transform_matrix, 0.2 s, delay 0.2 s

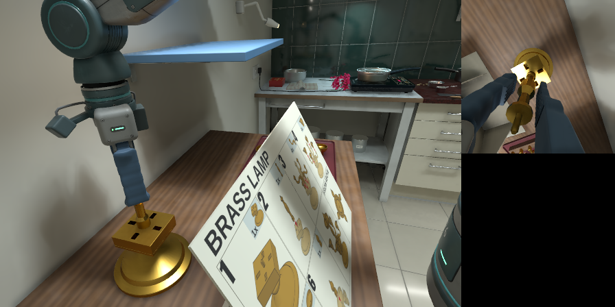R 656 332 176, 0 0 -100, 88 -47 0, 39. Base. Camera 300 524 412, 53 -72 -45, -82 -57 -5
matrix: 0.468 0.884 0.000 0.656 0.884 -0.468 -0.001 0.332 -0.001 0.000 -1.000 0.176; gripper: 0.039
base: 0.000 0.000 0.000

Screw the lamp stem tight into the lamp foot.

matrix: -0.388 0.922 -0.002 0.657 0.922 0.388 0.002 0.348 0.003 -0.001 -1.000 0.177
